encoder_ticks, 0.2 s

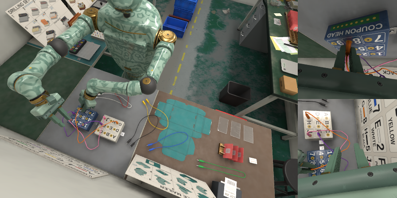R joints 103 7 -60 39 -124 98 79, 706 -40 255, 25 51 -83, 93 11 35, 31. L joints 97 6 -100 85 -143 64 -139, 586 -101 71, 51 -36 -78, 57 82 0, 11. Torso joints 257. Base. Camera 760 350 875, -44 -11 -89, -36 93 6
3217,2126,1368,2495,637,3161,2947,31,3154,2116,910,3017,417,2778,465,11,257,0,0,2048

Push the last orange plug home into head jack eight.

3234,2135,1365,2500,642,3181,2941,31,3158,2113,909,3013,430,2782,457,0,257,0,0,2048
